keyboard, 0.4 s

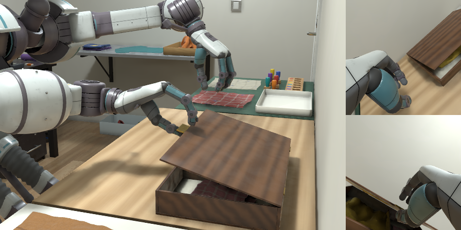R 29 300 992, 74 63 -23, 61 -77 -19, 25, tips 21 35 153, 30 81 154, 6 81 155. L 121 263 1286, 0 100 -1, -85 0 53, 28, tips 22 -34 153, 30 -82 154, 5 -82 154. Base. Camera 438, 0 27 96, 100 0 0

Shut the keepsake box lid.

R> a3 f7 w1 thumb 1 -1 0 L> x1
